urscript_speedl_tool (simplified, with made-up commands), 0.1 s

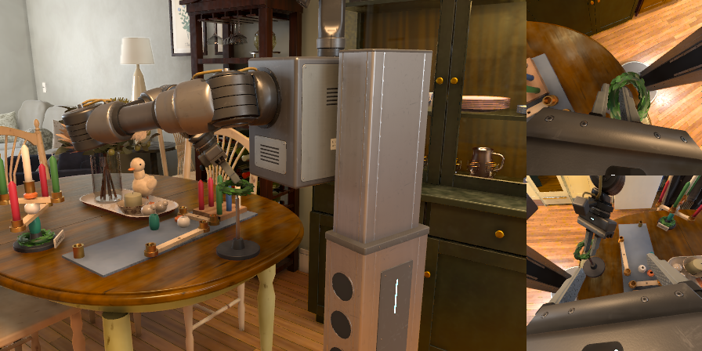R -71 182 1423, -51 60 -62, -83 -17 53, 110. L -85 311 1269, 58 80 13, 21 0 -98, 20. Base. Camera 525, 0 23 97, 100 0 0

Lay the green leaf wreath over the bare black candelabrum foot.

right: speedl(in_tool([0.000, 0.000, 0.000, 0.00, 0.00, 0.00]), a=5)
right: rq_move(0)
left: speedl(in_tool([-0.073, 0.001, 0.095, -0.04, 0.07, -0.03]), a=5)
left: rq_move(211)
set_base([0.000, 0.000, 0.00])
